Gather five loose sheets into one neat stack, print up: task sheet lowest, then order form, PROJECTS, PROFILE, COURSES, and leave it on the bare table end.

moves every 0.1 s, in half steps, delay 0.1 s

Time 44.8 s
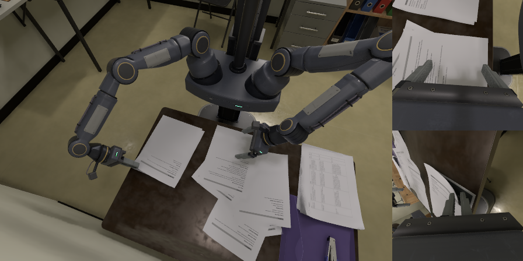C561 R438707323571570493430571508012e433637390 L545693342444581519532500595110e628593359

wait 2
R487494504
R470488506
R458482505500508500500
R460472507500518500517
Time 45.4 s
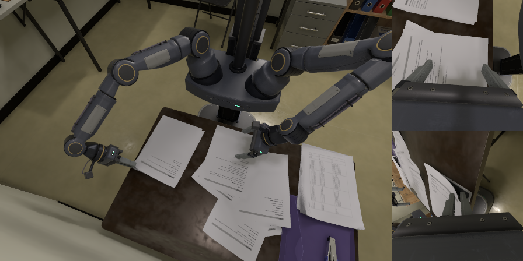C561 R434706323571570493430571508012e433639390 L545693342444581519532500595110e628593359

R480450511498524501500
R510434518498522501518
R551448527500516500500
R585474533
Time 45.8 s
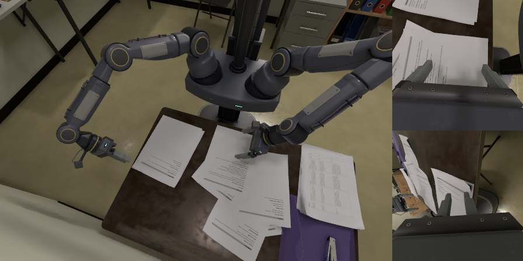C561 R432696326569570482432571518030e430628397 L545693342444581519532500595110e628593359

R603490538500504500500
R605494539
R605496539500502500500
R604496540 L499500503
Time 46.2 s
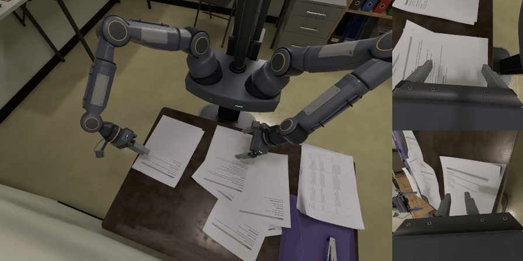C561 R452694333568570480433571520030e431611407 L545693342444581519532500595110e628593358

R601496538500502500500 L480510509
R601496538 L455520517
R601496538502502499500 L434530524
R602496540 L425538529
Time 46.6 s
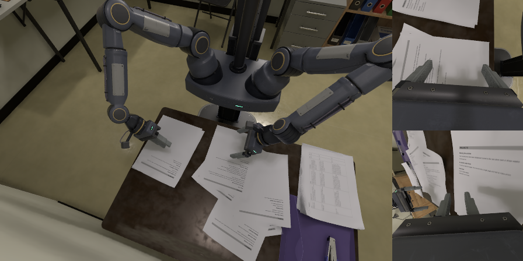C561 R473694341567571478433571521030e435601412 L539696344444581519532500595110e625594355

R604496540500502500500 L427548528
R600496537 L439554524
R605500537 L453552517
R602508534499502498500 L468542512
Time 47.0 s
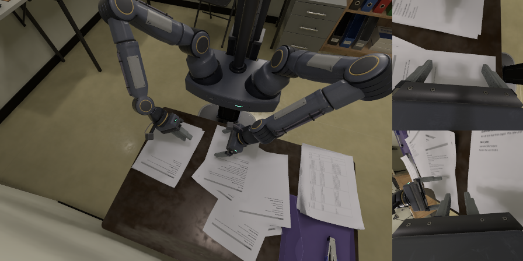C561 R494693349567571478433571523030e439595414 L525707349444581519533500595110e611600344

R593528522 L485526507
R576546509 L497514503
R557552500
R537546496
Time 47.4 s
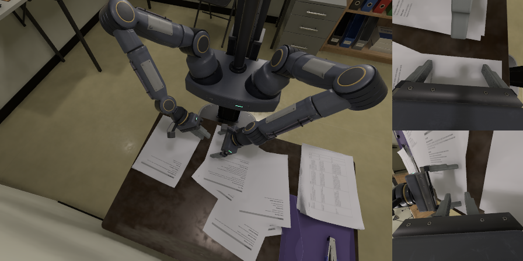C561 R514702353567570477434571523030e440601404 L522712350444581519532500595110e605605340

R517528494
hold
hold
hold
hold
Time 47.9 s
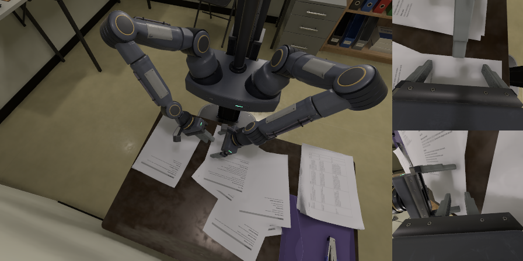C561 R516705352567570477434571523030e439605401 L522712350444581519532500595110e605605340

R503506501501500502500
R504514501
R504516501
R504512501
hold
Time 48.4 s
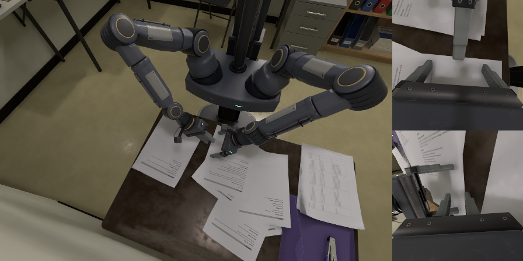C561 R516708352567571477433571523030e439606399 L522712350444581519532500595110e605605340

hold
hold
L501502502500500500490
L501502502500500500490
L501502502500500500490
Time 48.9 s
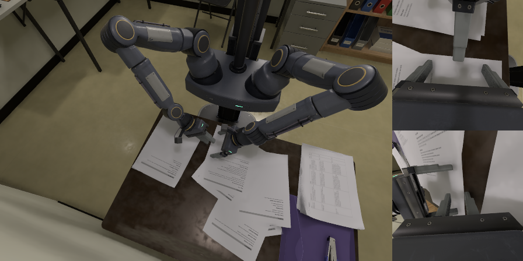C561 R517708352567571477433571523030e439607398 L522712350444581519532500595110e605605340

hold
L501502502500500500494
hold
hold
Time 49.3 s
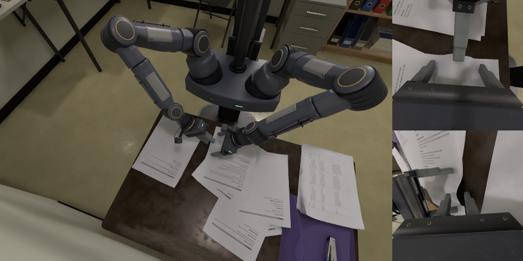C561 R517708352567571477433571523030e439607398 L521712350444580519532500595096e605605340

hold
R506500498
R515500495
R523498494
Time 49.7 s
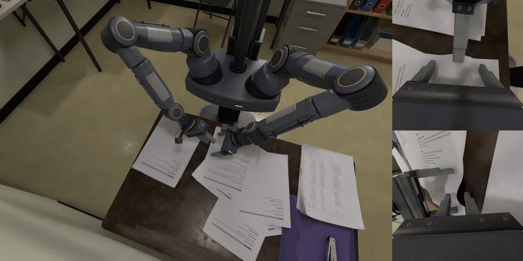C561 R518709351567571477433571523030e440608397 L521712350444580519532500595096e605605340

R525498494
R520498496 L504494501
L512480498
L514476498
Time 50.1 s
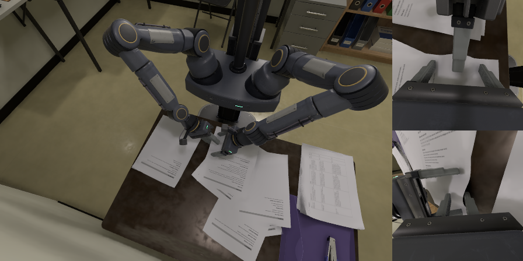C561 R522709350567571477433571523030e442608395 L522710350444580519532500595096e607604341

L508484499
hold
hold
R500500500498500501470
hold
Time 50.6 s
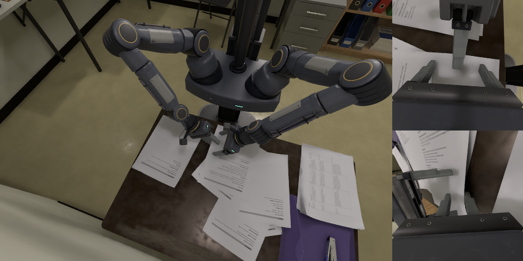C561 R521708350567571477433571523030e441608395 L523708349444581519532500595096e608603342

hold
hold
hold
hold
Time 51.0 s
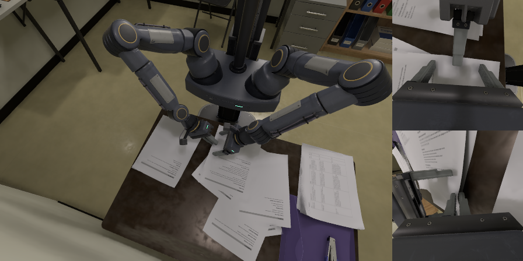C561 R521709350567571477433571523002e441608395 L523708349444581519532500595096e608603342

hold
hold
hold
hold
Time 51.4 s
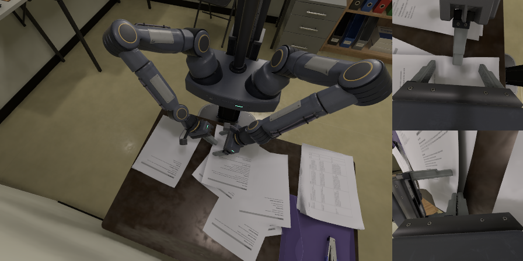C561 R521709350567571477433571523002e441608395 L523708349444581519532500595096e608603342

hold
hold
hold
R499500503
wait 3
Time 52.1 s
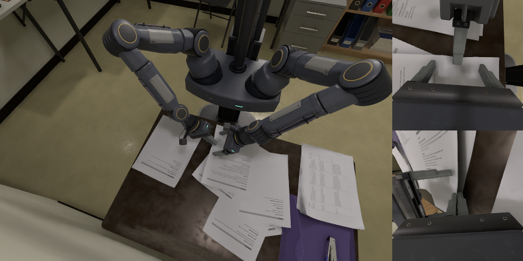C561 R521709350567571477433571523002e441608395 L523708349444581519532500595096e608603342

hold
hold
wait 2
R501476502 L525472492
R499452503 L548442484500500500503
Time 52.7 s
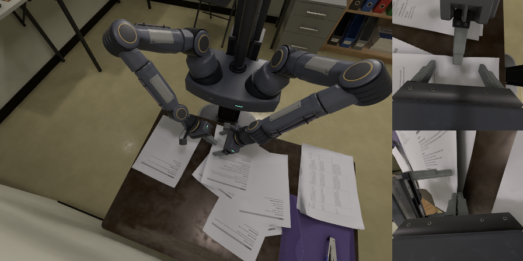C561 R521708350567571477433571523002e441608395 L524708349444581519532500595096e608603342

R487428506 L561428480
R472416511 L561430480500500500505
R449418519 L565434479
R428430526 L568440478500500500511
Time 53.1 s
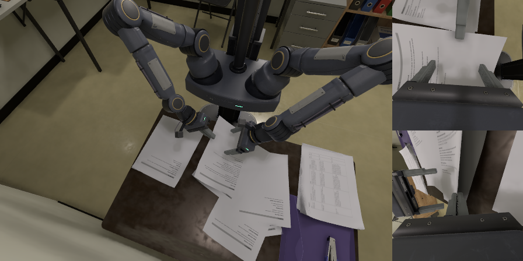C561 R515691352566571477433570523002e445592408 L538692344444581519532500595101e624592356

R411450525502502499500 L568448478e540468563
R402464522502504499500 L568454478500502500503
R397480519500504500500 L555464482
R392490518500504500500 L542472486
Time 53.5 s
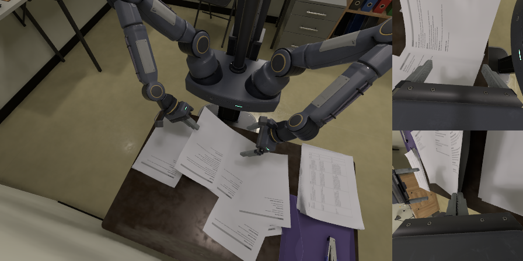C561 R499684356566571476433570525002e445586421 L550683340444581519533500595110e630588366

R394498516500504500500 L523486493
R394500516500506500500
R396506517500506500500 L501500502
R399516518
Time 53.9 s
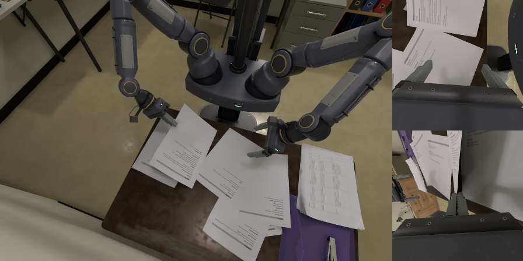C561 R473683359565571473435571527002e442586430 L554681339444581519533500594110e632586370

R413540518500502500500
R426564518
R443580519e451558491
R455586517e451562491
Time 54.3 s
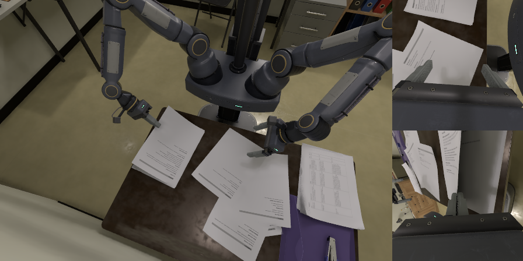C561 R458693362565571473435571528002e436592430 L554681339444581519533500594110e632586370

R470572512
R482554508501502502500
R491530505
hold
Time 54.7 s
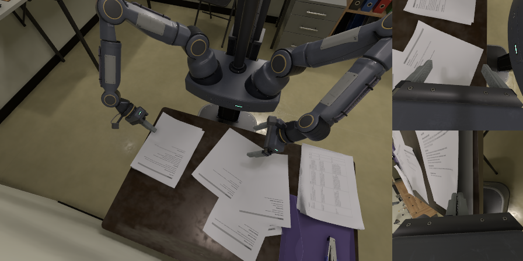C561 R452707364565571472435571528002e428604427 L554681339444581519533500594110e632586370

R501500502
hold
hold
hold
R503498501500500500510
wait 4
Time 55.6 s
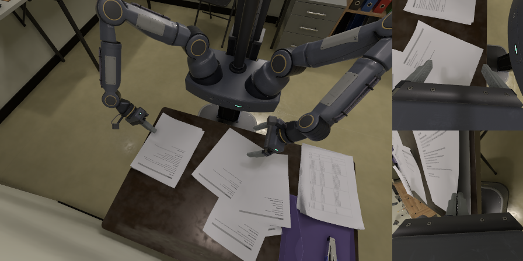C561 R452708365565571472435570528004e428604427 L554681339444581519533500594110e632586370

hold
hold
hold
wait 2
R485494507
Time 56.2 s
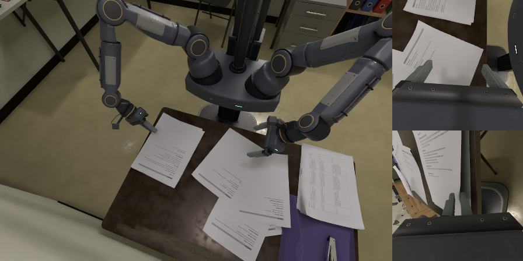C561 R452708365565571472435570528012e428604427 L554681339444581519533500594110e632586370

R471490514
R462482519500510500500
R463470516500518500517
R480450504501522502500
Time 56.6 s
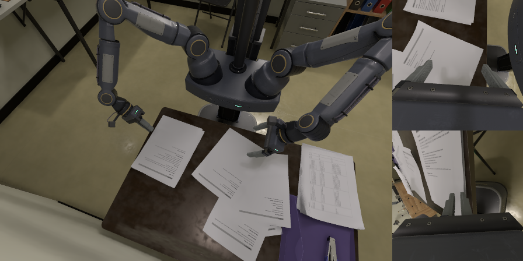C561 R447706367564571471436570530012e428603430 L554681339444581519533500594110e632586370

R507436483501522504518
R542452455502514506500
R566476432504508507500
R577496420505502509500
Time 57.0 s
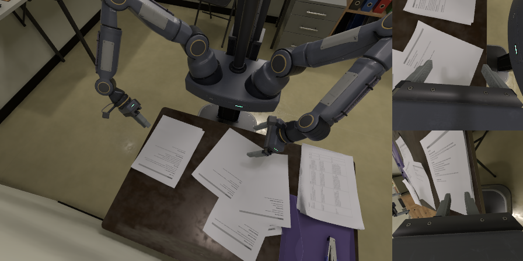C561 R448696363557573463439568539030e434594433 L554681339444581519533500594110e632586370

R578500422505500509500
R578500422505500509500
R576498424505502509500
R578498422505502509500
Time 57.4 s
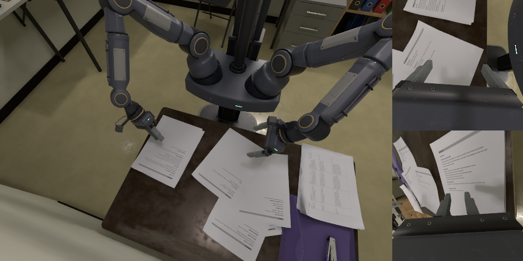C561 R464695346552578466435563543030e439593420 L554681339444581519533500594110e632586370

R578500422505500509500
R578502422505500509500
R576506423505500509500
R572520430504502507500
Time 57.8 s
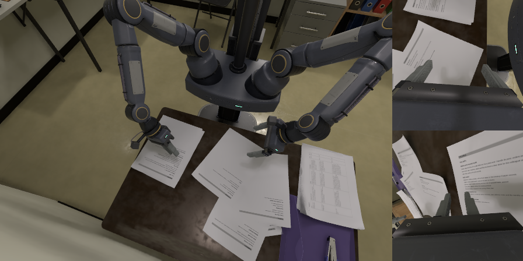C561 R480696330547582469431557546030e448593404 L554681339444581519533500594110e632586370

R566538438502500506500
R546550460
R527550481500500500500
R511530494
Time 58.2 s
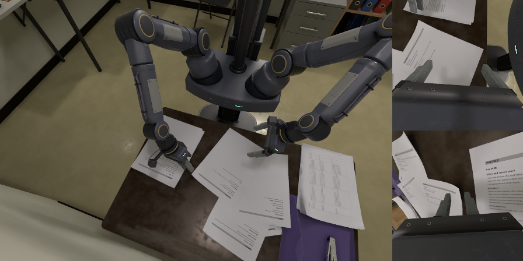C561 R494704317544585471429553547030e457600388 L554681339444581519533500594110e632586370

hold
hold
hold
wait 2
R503508501501500504500
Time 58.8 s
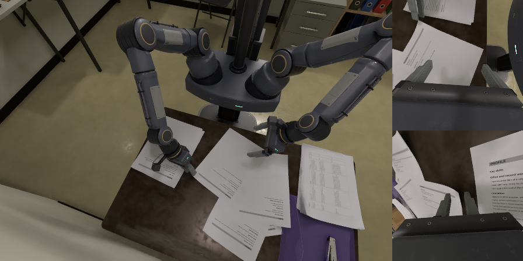C561 R495707316544585471430553547030e457601387 L554681339444581519533500594110e632586370

R506516498502500508500
R511514494
R513506494
R513500494498502494500
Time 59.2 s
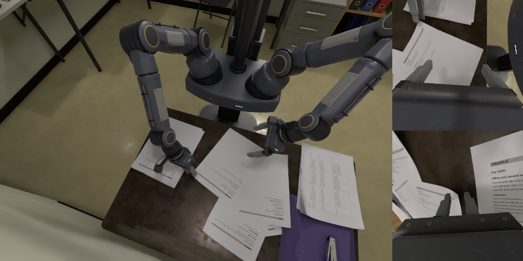C561 R496709315541587472428550548030e460601384 L554681339444581519533500594110e632586370

R514498491494500489500
R514496491488500483500
R513494494485500480500
R511494496484500476500
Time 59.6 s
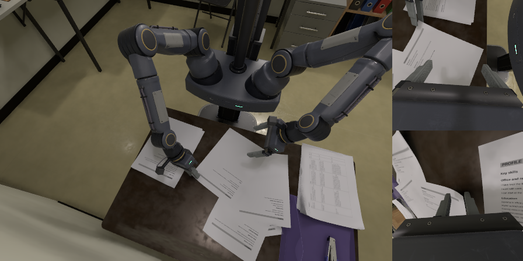C561 R499709313547583468431556546030e456605384 L554681339444581519533500594110e632586370

R511494494484500478500
R505496496489500485500
R502496499
hold
